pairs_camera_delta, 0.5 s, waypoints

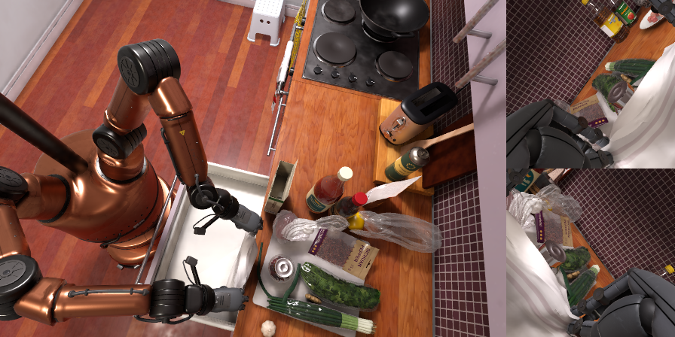R -39 336 746, 20 38 90, 98 -1 -21, 1, tips 14 27 105, 22 40 105, 5 42 106, -10 38 103. L -2 181 810, 18 45 87, -91 -27 32, 0, tips 14 -28 104, 21 -42 105, 2 -39 106, -10 -39 102. Camera 1833, 6 -37 -93

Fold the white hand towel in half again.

R: position x=-31 y=+1 z=+24 rotation rx=+0.5 ry=-5.6 rz=+2.4 grip=-1 thumb thumb_x=+1 thumb_y=+24 thumb_z=-10 index index_x=-5 index_y=-10 index_z=-4 middle middle_x=+0 middle_y=-8 middle_z=-5 ring ring_x=+0 ring_y=+0 ring_z=+0 | L: position x=-29 y=+0 z=+18 rotation rx=+2.6 ry=-5.5 rz=+2.3 grip=+1 thumb thumb_x=+1 thumb_y=-22 thumb_z=-9 index index_x=-5 index_y=+13 index_z=-6 middle middle_x=+2 middle_y=+6 middle_z=-4 ring ring_x=+0 ring_y=-1 ring_z=+0
